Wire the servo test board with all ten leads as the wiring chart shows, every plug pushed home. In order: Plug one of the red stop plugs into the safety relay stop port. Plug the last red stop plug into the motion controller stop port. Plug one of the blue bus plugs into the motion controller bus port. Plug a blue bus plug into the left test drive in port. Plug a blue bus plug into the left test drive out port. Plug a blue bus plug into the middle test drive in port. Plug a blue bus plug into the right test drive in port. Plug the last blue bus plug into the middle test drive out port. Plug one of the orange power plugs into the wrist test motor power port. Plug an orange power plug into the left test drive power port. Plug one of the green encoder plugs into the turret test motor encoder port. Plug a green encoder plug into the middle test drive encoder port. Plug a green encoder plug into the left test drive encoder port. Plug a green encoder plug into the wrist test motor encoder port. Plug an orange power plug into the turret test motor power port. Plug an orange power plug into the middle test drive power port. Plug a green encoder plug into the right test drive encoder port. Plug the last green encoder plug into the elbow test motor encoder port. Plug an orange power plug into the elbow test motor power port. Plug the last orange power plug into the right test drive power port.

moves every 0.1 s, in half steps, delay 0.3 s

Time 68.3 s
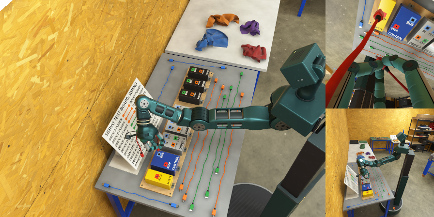C551 R477805438534593485544498590002t500499646i512507652m488507652e527775453

R518432550472524487500
R518440545475520486500
R516448543479518487500
R517456541480516490500
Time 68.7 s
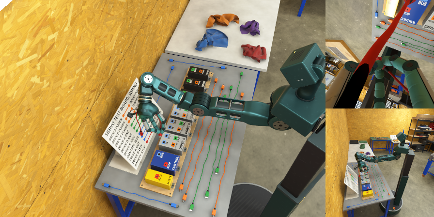C551 R481787448537582456563512577002t500499646i512507652m488507652e528767467

R516462536482514490500
R515468532486510492500
R513476525488508492500
R511482520490508493500
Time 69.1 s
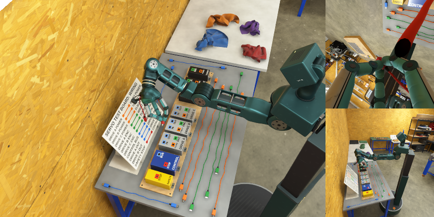C551 R484776456537570439574517566002t500499646i512507652m488507652e532763477

R508488515494506492500
R507490512495504494500
R505494506497502497500
hold
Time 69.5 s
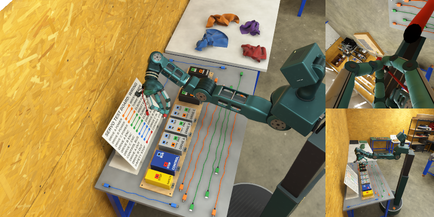C551 R486771462537563431579518559002t500499646i512507652m488507652e534761483

hold
hold
hold
hold
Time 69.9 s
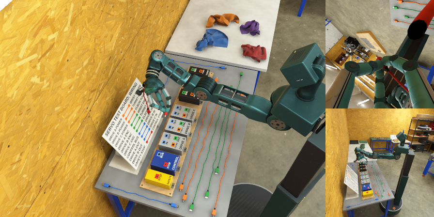C551 R487770463537560430580517558002t500499646i512507652m488507652e535760484

hold
hold
hold
hold
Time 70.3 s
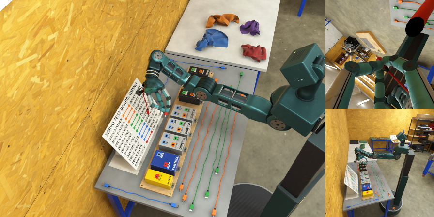C551 R487770463538560430580517558002t500499646i512507652m488507652e535760484

hold
hold
hold
hold
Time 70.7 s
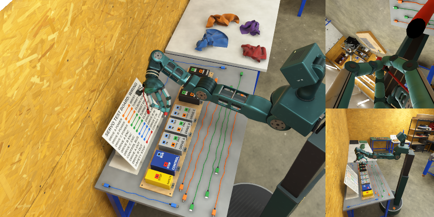C551 R487770463538560430580517558002t500499646i512507652m488507652e535760484

hold
hold
hold
hold
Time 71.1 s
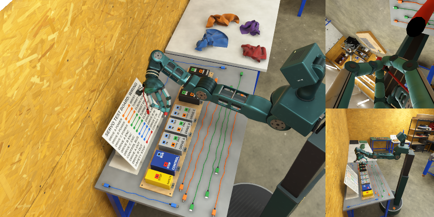C551 R487770463538561430580517558002t500499646i512507652m488507652e535760484

hold
hold
hold
R501506498502500499500
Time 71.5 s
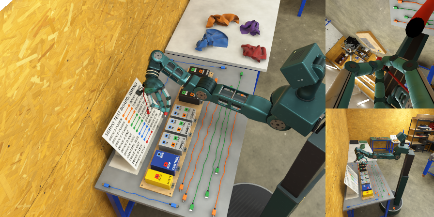C551 R487770463538561430580517558002t500499646i512507652m488507652e535760484

R499512496505500497500
R496518493508500494500
R495522490511500493500
R496530486513498491500
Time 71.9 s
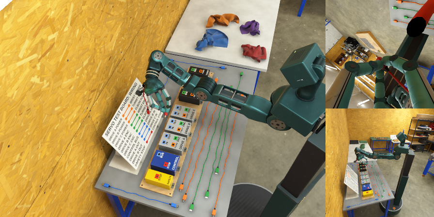C551 R487771462538561430580516558002t500499646i512507652m488507652e535760484

R496538484517496493500
R495544482521494492500
R494550479525492493500
R495556475527490494500
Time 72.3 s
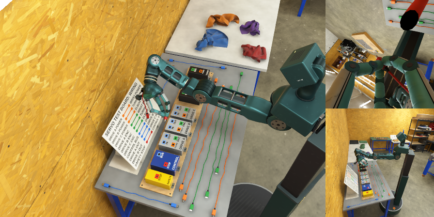C551 R487777460542564436580507560002t500499646i512507652m488507652e533761481

R494562473529486494500
R492566470533482495500
R492566470536480498500
R493570469538476499500
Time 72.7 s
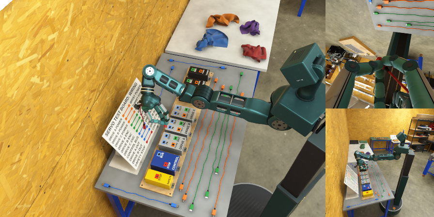C551 R486789456549572452576491565002t500499646i512507652m488507652e531763475

R491570468537470501500
R491566468537466503500
R491562468534462504500
R490558470532458506500
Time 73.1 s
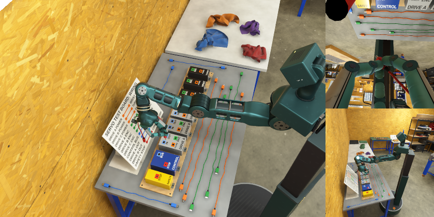C551 R484804450556580480564472571002t500499646i512507652m488507652e527765463

R490552472532454506500e496476430
R491542476527454506500
R493522488517470505500
R497506497506488502500
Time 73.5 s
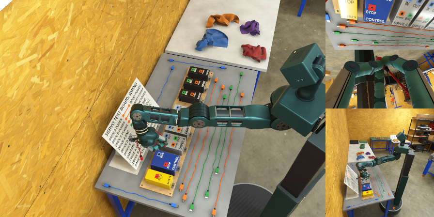C551 R483817445554582517543455578002t500499646i512507652m488507652e525764449

hold
hold
hold
hold
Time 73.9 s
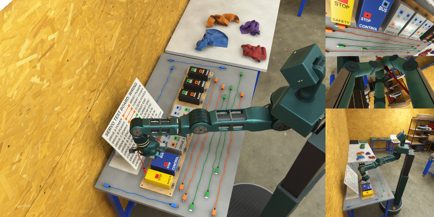C551 R482821443548580535529447580002t500499646i512507652m488507652e525762440

hold
hold
hold
hold
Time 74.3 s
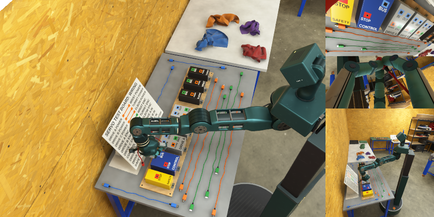C551 R482821443548580535530448580002t500499646i512507652m488507652e525762440

hold
hold
hold
hold
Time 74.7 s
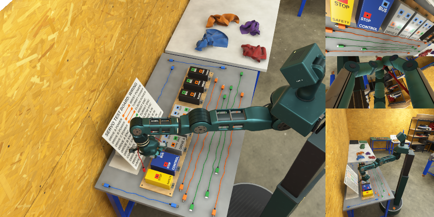C551 R482821443548581535530448580002t500499646i512507652m488507652e525762440

hold
hold
hold
R498500499
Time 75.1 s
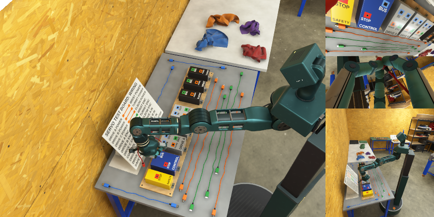C551 R482821443548580535530448580002t500499646i512507652m488507652e525762440

R494506498503494503500
R483518495508480509500e502532480
R471530491515466513500e507552469
R469532486518460516500e508562461
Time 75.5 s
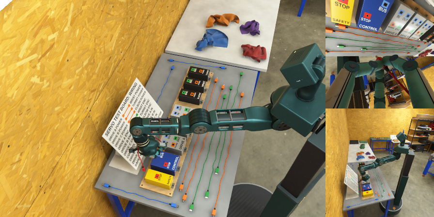C551 R481821443547581535530448580002t500499646i512507652m488507652e525762440

R475524486515466513500e508552467
R486512492508478507500
hold
hold
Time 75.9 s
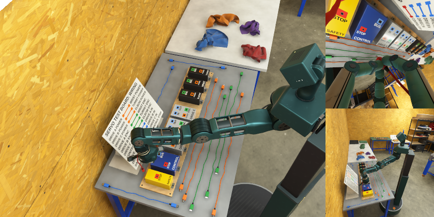C551 R475827442529580553516442580002t500499646i512507652m488507652e526772434

hold
hold
hold
hold
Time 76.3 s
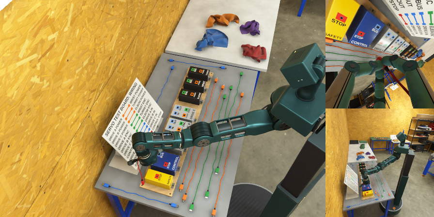C551 R474828441525579556512440579002t500499646i512507652m488507652e527775432

hold
hold
hold
hold
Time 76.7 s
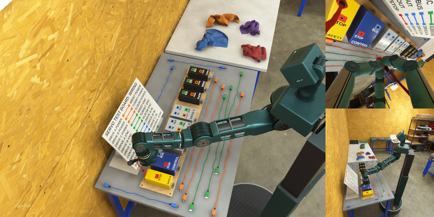C551 R474828441525579556512440579002t500499646i512507652m488507652e527775432

R494500498503494503500
R491502495509486505500
R486502492515476507500
R480498492520468508500
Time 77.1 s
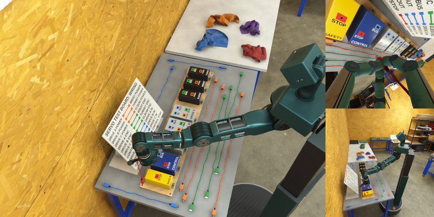C551 R474828441524579556512440579002t500499646i512507652m488507652e527775432

R474490490529460509500
R470484489534454506500
R469474486538452505500
R469464486541454504500
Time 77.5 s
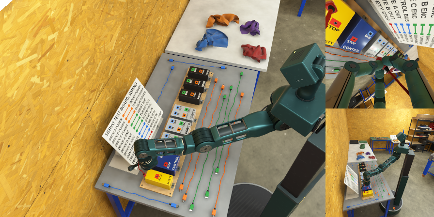C551 R470828440508572569500431572002t500499646i512507652m488507652e529780428

R472458483542456500500
R475454480542456498500
R478452475545456497500
R482450471545458497500
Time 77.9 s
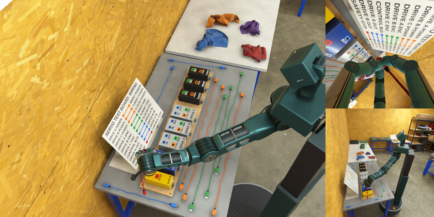C551 R462821438479550584482414547002t500499646i512507652m488507652e532785419

R484450470545460495500
R492452472544462493500
R501456477542464492500
R511460485538466493500
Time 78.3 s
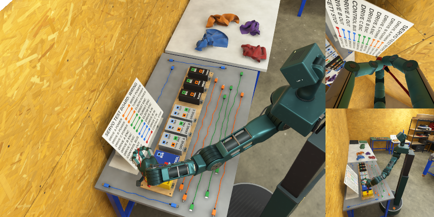C551 R457810432453523585471405510002t500499646i512507652m488507652e537791412

R526462497533468495500
R538460512526472497500
R550454521520478502500
R561448527517482507500
